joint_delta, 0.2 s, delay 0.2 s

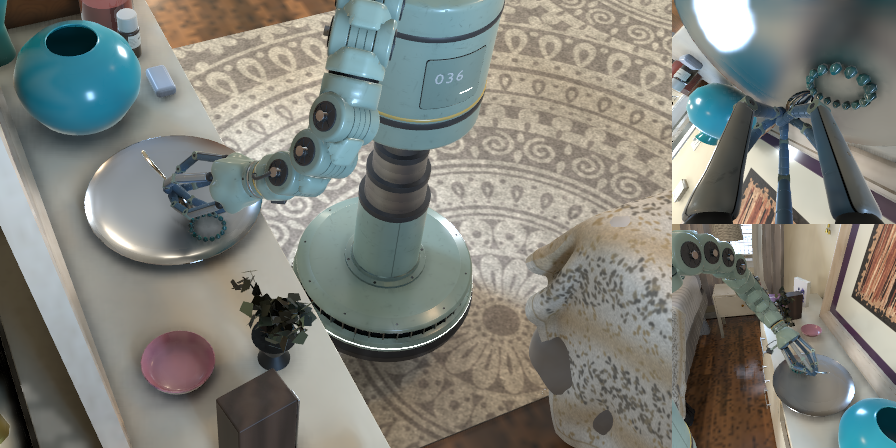R joints 64 27 -15 14 -49 24 66, 171 -551 43, -66 -47 -59, 41 -88 25, 0, tips 0 -3 190, -10 3 180, 2 3 190, -5 7 193, -10 -3 193. Torso joints 224. Camera 1287 -854 1275, -58 32 -75, 42 90 6

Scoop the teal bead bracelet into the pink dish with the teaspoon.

R495503500496503504495504t500513494i517495509m494491495r509487493l507502497
